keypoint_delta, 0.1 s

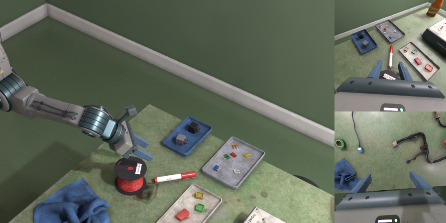R -324 1050 644, 0 100 0, -58 0 -82, 110. L -9 1173 1186, 70 69 19, 26 0 -97, 46. Camera 1314, 3 65 76, 100 -5 0

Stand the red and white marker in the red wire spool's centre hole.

R500500500 L565511515460533488461533488
